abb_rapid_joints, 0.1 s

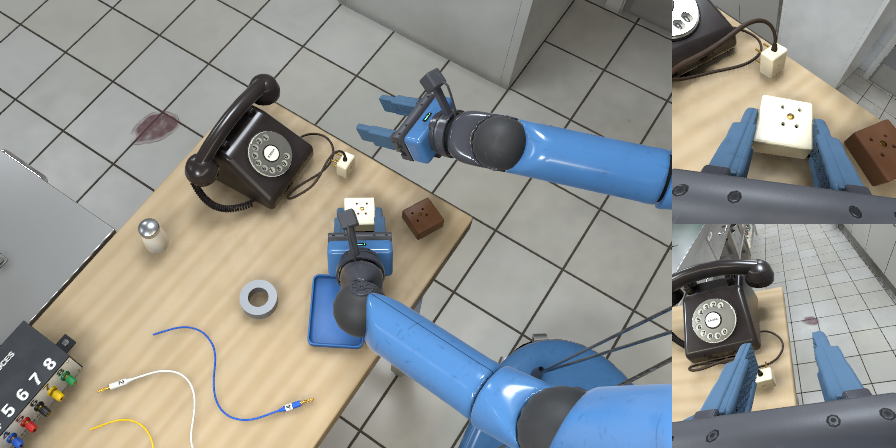R joints -11 -7 97 -33 -32 -143, 580 -180 122, 88 -12 -46, -13 -99 0, 54. L joints -14 11 60 66 -45 93, 548 -53 28, 40 -77 -50, -89 -46 1, 50. Torso joints 845. Camera 302 429 1104, 23 -38 -90, -89 -46 -3
T_ROB_R: MoveAbsJ [-11.5,-7.2,96.7,-32.8,-32.2,-142.7], vmax, fine, tool0;
T_ROB_R: g_MoveTo 54.0;
T_ROB_L: MoveAbsJ [-14.3,10.6,60.3,66.2,-45.0,92.9], vmax, fine, tool0;
T_ROB_L: g_MoveTo 49.6;
Set_torso [844.9];

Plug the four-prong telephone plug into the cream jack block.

T_ROB_R: MoveAbsJ [-12.5,-7.2,95.5,-34.4,-31.6,-140.7], vmax, fine, tool0;
T_ROB_L: MoveAbsJ [-14.1,7.5,69.6,61.7,-45.1,97.0], vmax, fine, tool0;
T_ROB_L: g_MoveTo 39.7;
